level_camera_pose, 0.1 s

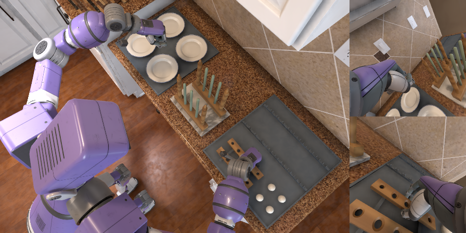R 265 1085 177, 0 100 0, 80 0 60, 26, tips 15 26 124, 24 66 125, 7 66 125, -10 41 63. L -94 815 598, 19 98 4, -96 19 -21, 0, tips 35 -65 102, 21 -42 63, 6 -40 64, -10 -38 59. Base. Camera 1118, -5 94 33, 100 5 0
R566771294500600500580500560026t500500500i500500500m500500500r500500500 L476704400519598504404519479000t500500500i500500500m500500500r500500500 B500500500

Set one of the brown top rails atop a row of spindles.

R566765295500600500580500560011t501512497i499495499m500494498r500500498 Lt500499500m499501501r500500501
